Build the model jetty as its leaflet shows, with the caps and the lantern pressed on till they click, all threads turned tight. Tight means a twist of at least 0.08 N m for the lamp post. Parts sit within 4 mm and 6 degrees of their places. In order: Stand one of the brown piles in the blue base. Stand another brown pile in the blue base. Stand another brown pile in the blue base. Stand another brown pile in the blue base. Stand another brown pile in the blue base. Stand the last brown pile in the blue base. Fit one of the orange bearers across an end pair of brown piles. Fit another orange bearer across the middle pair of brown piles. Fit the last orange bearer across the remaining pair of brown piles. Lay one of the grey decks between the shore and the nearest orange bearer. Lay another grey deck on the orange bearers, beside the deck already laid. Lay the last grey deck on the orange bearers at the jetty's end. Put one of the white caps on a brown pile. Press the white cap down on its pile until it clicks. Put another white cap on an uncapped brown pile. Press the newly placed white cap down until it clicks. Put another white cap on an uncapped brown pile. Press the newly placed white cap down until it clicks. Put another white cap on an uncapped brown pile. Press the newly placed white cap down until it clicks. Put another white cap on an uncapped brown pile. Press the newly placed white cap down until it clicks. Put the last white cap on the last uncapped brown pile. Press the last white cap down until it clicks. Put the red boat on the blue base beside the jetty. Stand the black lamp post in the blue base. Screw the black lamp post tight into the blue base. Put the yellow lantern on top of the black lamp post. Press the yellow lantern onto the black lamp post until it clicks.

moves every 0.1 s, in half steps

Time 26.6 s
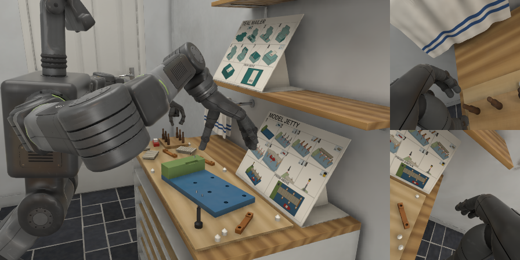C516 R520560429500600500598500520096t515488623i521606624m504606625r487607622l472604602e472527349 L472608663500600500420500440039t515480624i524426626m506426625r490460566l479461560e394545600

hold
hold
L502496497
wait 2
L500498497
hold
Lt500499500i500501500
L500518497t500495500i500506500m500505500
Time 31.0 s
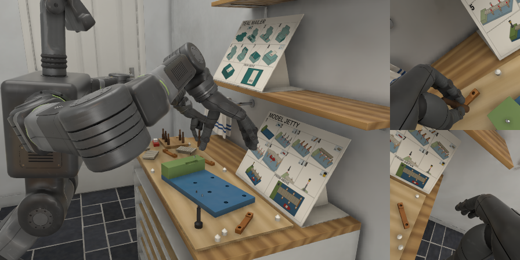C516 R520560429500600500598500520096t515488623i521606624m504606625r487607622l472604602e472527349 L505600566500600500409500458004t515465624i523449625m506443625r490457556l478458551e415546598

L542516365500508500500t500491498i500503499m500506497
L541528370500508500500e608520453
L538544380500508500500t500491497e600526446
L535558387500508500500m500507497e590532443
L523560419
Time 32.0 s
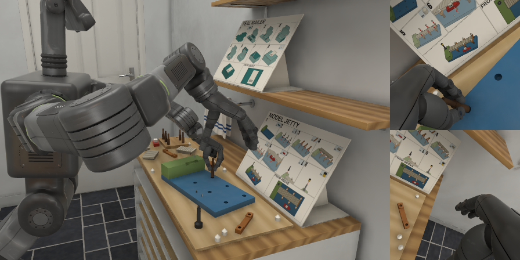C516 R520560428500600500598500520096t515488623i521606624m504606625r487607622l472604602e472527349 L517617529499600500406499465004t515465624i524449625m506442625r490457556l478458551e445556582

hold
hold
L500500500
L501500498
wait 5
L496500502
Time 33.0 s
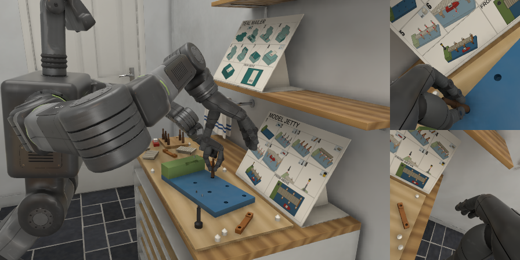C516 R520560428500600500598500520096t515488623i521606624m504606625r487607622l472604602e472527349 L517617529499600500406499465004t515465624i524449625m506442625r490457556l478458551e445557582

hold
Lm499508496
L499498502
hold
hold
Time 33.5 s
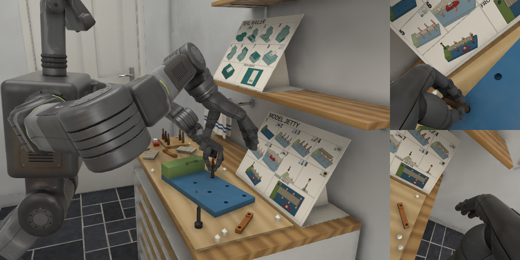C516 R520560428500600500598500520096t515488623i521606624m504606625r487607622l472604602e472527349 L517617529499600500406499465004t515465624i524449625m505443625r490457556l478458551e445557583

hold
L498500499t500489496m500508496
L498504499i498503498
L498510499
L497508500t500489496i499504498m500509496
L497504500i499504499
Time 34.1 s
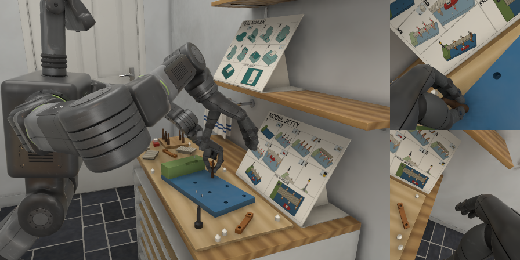C516 R520560428500600500598500520096t515488623i521606624m504606625r487607622l472604602e472527349 L517619529499600500406499465004t515464624i523449625m506443625r490457556l478458551e445558582

Lt500491497i499503499m500508496
hold
hold
L500508500t500495499i500501500m500504499
L500516500t500499500i501500500m500500501
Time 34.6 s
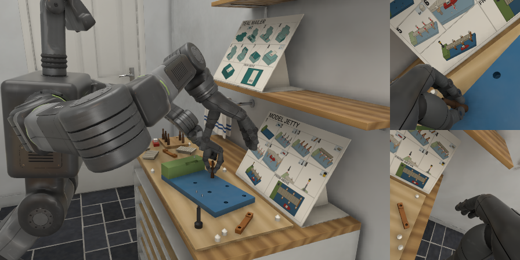C516 R520560428500600500598500520096t515488623i521606624m504606625r487607622l472604602e472527349 L517619529499600500406499465004t515465624i523449625m506443625r490457556l478458551e445558582

L497516500t500501500i500499500m500499500
Lt500501500i500498500m500498500
Lt500502500i500497500m500498499
L500492500t500502500i500497500m500497500
L500478500t500509500i500487500m500492500r500502503l500501503
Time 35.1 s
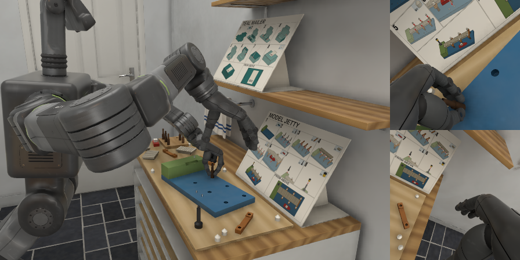C516 R520560428500600500598500520096t515488623i521606624m504606625r487607622l472604602e472527349 L517622529499600500406499465010t515467624i524446625m506439625r490457556l478458551e445559582

L499458502t500514500i500482500m500487500r500503504
L494424508i500482500m500488500r500502507l501502506e495460513
L490402520t500507500l500501503e486446522
L470420558r500500504
L450458596500500500500l500500502
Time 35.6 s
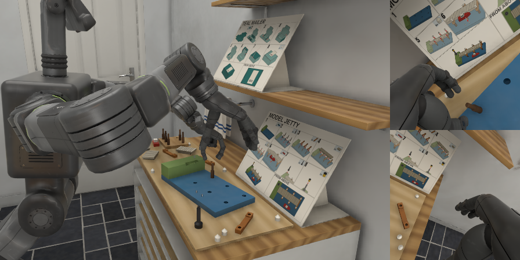C516 R520560428500600500598500520096t515488623i521606624m504606625r487607622l472604602e472527349 L515605533500600500406500465040t515481624i524426625m506426625r490459563l478460556e441551587

L438484622r500500502
L436488625r500500502
L437490623l500500502
L438488624e373476533
L438490624
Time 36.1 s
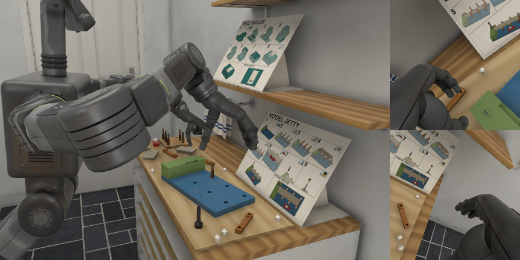C516 R520560429500600500598500520096t515488623i521606624m504606625r487607622l472604602e472527349 L499602564500600500406500465040t515481624i524426625m506426625r490460566l478460559e410547599

L438492622500498500500l501500501
L438496622
L437498626
L438500624
L438502624
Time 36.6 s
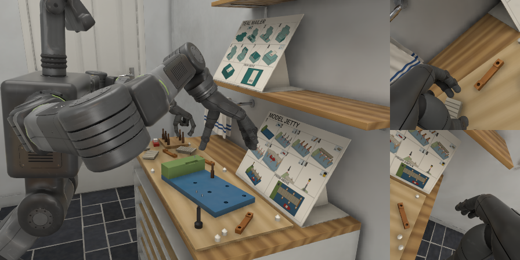C516 R520560429500600500598500520096t515488623i521606624m504606625r487607622l472604602e472527349 L484602594500600500407500464040t515481624i524426625m506426625r490460566l479461560e384543600

L438504622
L438504624
L438506624
L440510623501498498500e472500493
L439512620e485502496
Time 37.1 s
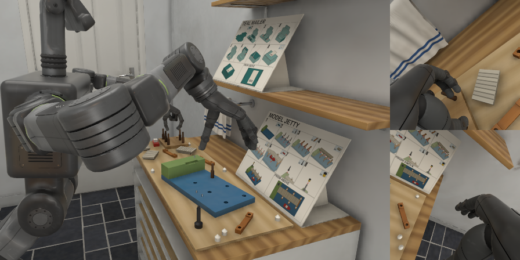C516 R519560429500600500598500520096t515488623i521606624m504606625r487607622l472604602e472527349 L469604625500600499407500464040t515481624i524426625m506426625r490460566l479461560e372541597

L439512620e493508499
L440514618
L447512606
L460508583
L473504555
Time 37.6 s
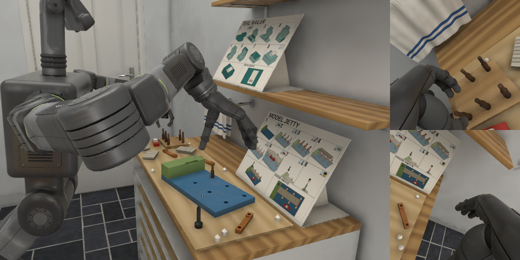C516 R519559429500600500598500520096t515488623i521606624m504606625r487607622l472604602e472527349 L456607652501600499407500463040t515481624i524426625m506426625r490460566l479461560e374542598

L487502526
hold
hold
hold
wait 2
L501498496
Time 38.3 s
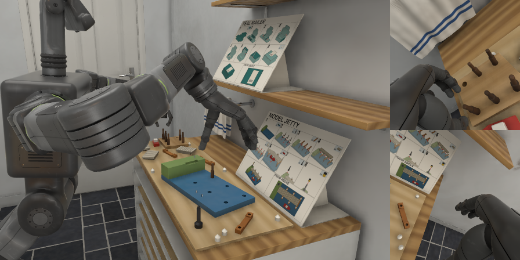C516 R519560429500600500598500520096t515488623i521606624m504606625r487607622l472604602e472527349 L454608656501600500407500463040t515481624i524426625m506426625r490460566l479461560e375542598

hold
hold
hold
L501530498502498501500t500495500i500504500m500505500
L501562498
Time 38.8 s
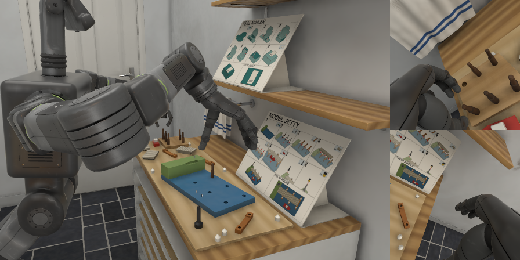C516 R519559429500600500598500520096t515488623i521606624m504606625r487607622l472604602e472527349 L454609656500600500407500463039t515480624i524426625m506426626r490460566l479461560e375542598

L501574496i500504500m500505500
L501562498t500496500i500504500m500505500
L501534498t500496500i500504500m500505500
Li500504500m500505500
Lt500496500i500504500m500506500
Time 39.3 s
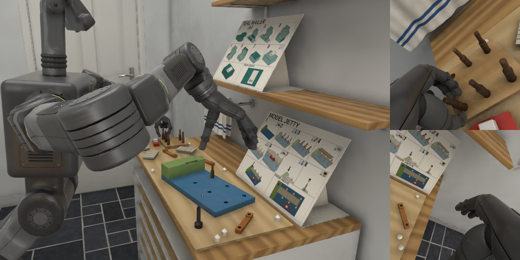C516 R520560429500600500598500520096t515488623i521606624m504606625r487607622l472604602e472527349 L454622656500600500407500463026t515474624i524432625m506434626r490460566l479461560e380544599

Lt500496500i500504500m500505500
Lt500496500i500504500m500506500
Lt500496500i500504500m500506500
Lt500496500i500504500m500506500
Lt500496500i500504500m500506499
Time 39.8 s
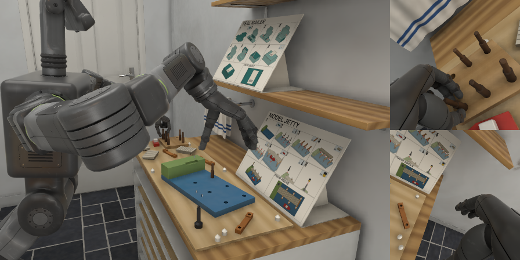C516 R519560429500600500598500520096t515488623i521606624m504606625r487607622l472604602e472527349 L454622656500600500407500463012t515468624i524439625m506443626r490460566l479461560e380544599

Lt500496500i500505500m500506499
L500496497t500496500i500505500
L500486497t500499500i500501500m500501500
L500470497t501494498i499502499m500501499l500500499
L501448498t501488496i499504498m500503498r500500497l500500497
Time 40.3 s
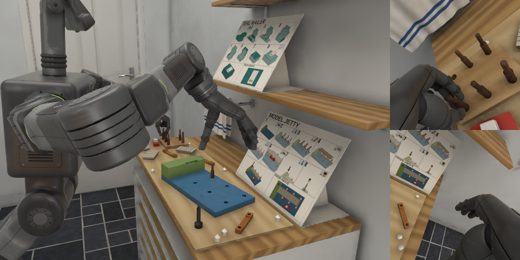C516 R520560429500600500598500520096t515488623i521606624m504606625r487607622l472604602e472527349 L454620655500600501407500463006t515466625i524441626m506448625r490460566l479461560e379543599

L502428494t502485495i498507497m500505497
L508412476499506502500
L514406453499510502500t501492498m500502500r500500497l501500498
L525422423500518500500t501493498i498509497m500499501l501499498
L533442396500522500500t501492498i498510497m500500501r500500497l501499498
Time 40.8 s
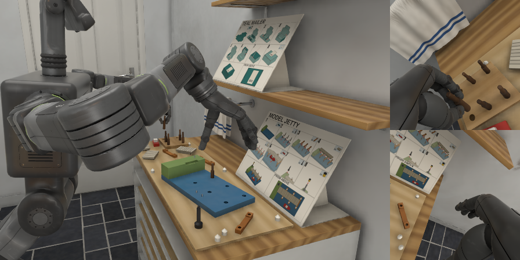C516 R519559429500600500598500520096t515488623i521606624m504606625r487607622l472604602e472527349 L457600647500600500405500469002t515463624i524440626m506451624r490460561l479460556e371541597

L540472381500526500500t501490497r500500497l500500498e479502494
L542490375500528500500t502488496i498511497m500501500l500500498
L543502371500530500500i498511496r500499497l500500498
L541504370499528502500t502487496i498512496m500502499l500500498
L542502368497528500500l500499498
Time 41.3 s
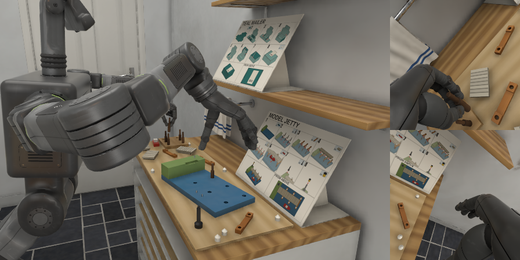C516 R519560429500600500598500520096t515488623i521606624m504606625r487607622l472604602e472527349 L466598621500600501401500489001t515462624i524441626m506452624r491459558l479460553e369541596

L544502369498528499500t501491498i499510497m500499501r499499498
L544502372498528499500
L543502371500530500500r499499499l500499499
L543502371500530500500t502491497r500498499
L543502371500528500500
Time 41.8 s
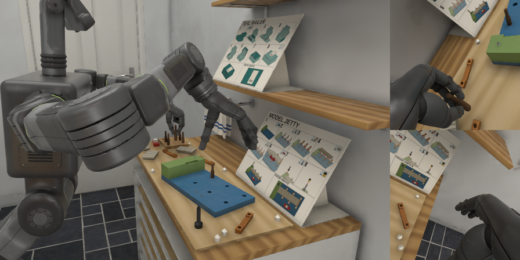C516 R519560429500600500598500520096t515488623i521606624m504606625r487607622l472604602e472527349 L477599586500600501401500516001t514462624i525441626m506451625r490458556l478458551e377541598

L543502371499528502500
L541502372497528500500
L541502372498528499500
L541502370500528500500e596508504
L541502372500528500500t504491497i497510496
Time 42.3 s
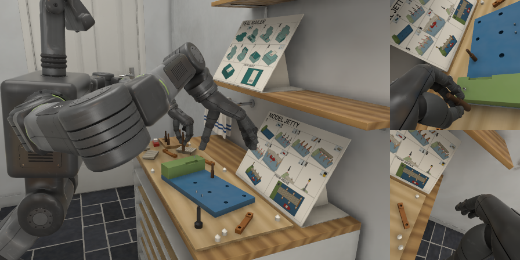C516 R520560429500600500598500520096t515488623i521606624m504606625r487607622l472604602e472527349 L487600554500600500408500539001t514462624i525441626m506451625r490457555l478458550e397545600

L542504375500528500500
L539522378500528500500
L536540383498526499500
L534556392498524499500e603526466
L529562408498520499500e587530464
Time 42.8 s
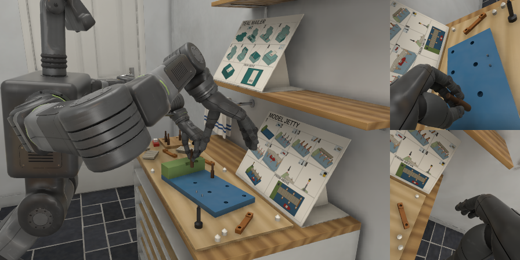C516 R520560429500600500598500520096t515488623i521606624m504606625r487607622l472604602e472527349 L497607525500600500419499559001t515463624i525441626m506451625r490457555l478458550e424549595

L518554441501512498500t504489496i497511496
L505544474500506500500t504487496i497512496m500501500
L499524494t504487495m500501499
L497508500498500499500t504491497i498511496m500499500
hold
